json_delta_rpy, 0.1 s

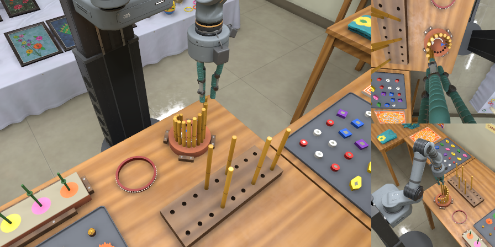R 484 3 213, 4 -2 -100, -71 -70 -2, 24. Base. Camera 879 -428 752, -49 44 -75, 67 74 -1

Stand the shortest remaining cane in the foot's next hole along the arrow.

{"arm": {"position": {"x": 9.6, "y": -3.6, "z": 5.6}}}
